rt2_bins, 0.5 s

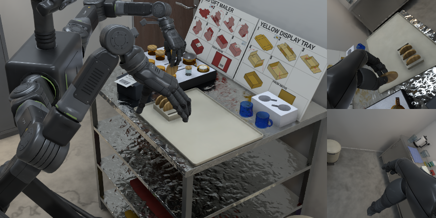R 428 -356 415, 0 0 -100, 100 0 0, 96, tips 15 -12 123, 21 106 124, 4 106 125, -13 107 122, -28 104 102. L 372 408 169, 0 0 -100, -65 76 0, 3, tips 15 -38 125, 24 -56 126, 7 -56 126, -10 -42 58, -21 -41 53. Base. Camera 550 -1325 1036, -10 84 -53, 99 12 0

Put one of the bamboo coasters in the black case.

0 128 128 128 128 128 128 0 128 128 128 128 128 128 128 128 128 128 128 128 128 128 128 113 224 127 128 127 131 255 128 128 128 128 128 128 128 128 128 128 128 128 128 128 128 128 128 128
